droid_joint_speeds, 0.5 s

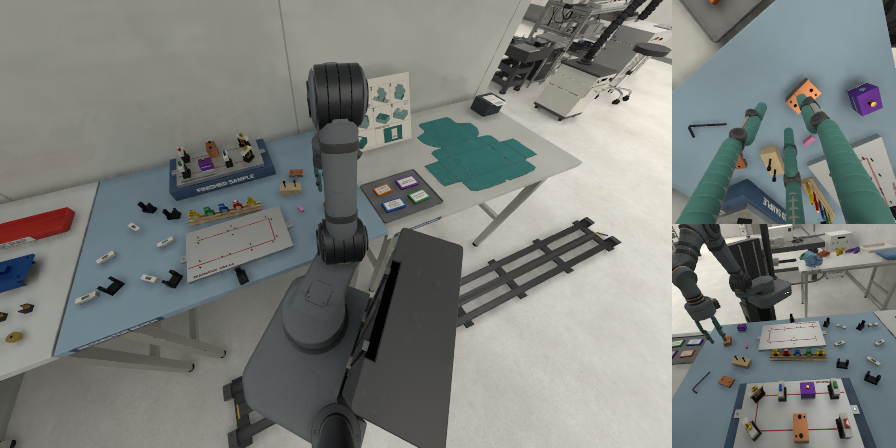R joints 90 -29 14 114 -16 60 -132, 210 -432 77, 0 -1 -100, -82 57 -1, 55. Torso joints 700. Base. Camera -32 101 664, 22 -54 -81, -93 -38 0

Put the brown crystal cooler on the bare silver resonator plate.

[0.03, -0.11, -0.17, 0.36, 0.07, -0.22, -0.03, 0.57, 0.000, 0.000, 0.000, 0.000]
